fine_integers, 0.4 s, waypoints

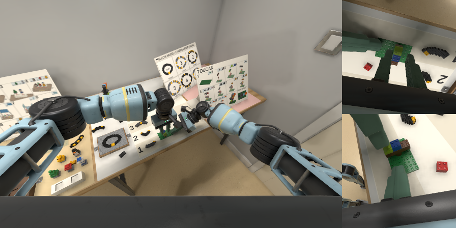R 533 -12 19, -23 77 -60, 96 28 0, 0. L 503 31 69, 0 1 -100, -49 87 0, 24. Base. Head 0 48. Camera 150 0 587, 67 0 -74, 0 -100 0
53252,-1194,1860,-13815,-18505,-6889,0,50334,3089,6873,-7977,30341,71,2450,0,0,0,-8,8373

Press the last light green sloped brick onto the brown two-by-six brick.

54300,-4677,7058,-14469,-18317,-7037,0,47749,8800,12946,-12872,28678,98,3050,-9,-8,-3,-1,8374
